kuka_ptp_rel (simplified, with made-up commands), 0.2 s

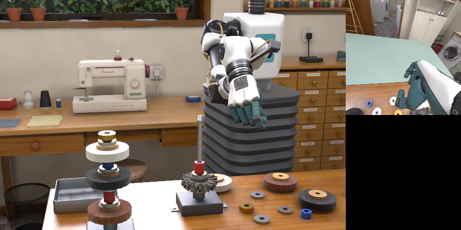R joints 59 16 69 11 -83 36, 695 -354 245, 23 33 -91, 82 -57 0, 20, tips 17 22 107, 17 71 108, 6 44 74, -10 40 66, -21 39 60. Torso joints 358. Base. Camera 1610 -899 551, -92 31 -25, 32 95 0

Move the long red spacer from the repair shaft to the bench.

PTP_REL {A1 -0.19, A2 5.07, A3 5.52, A4 5.97, A5 -5.58, A6 -1.44}
GRIP(20.2)
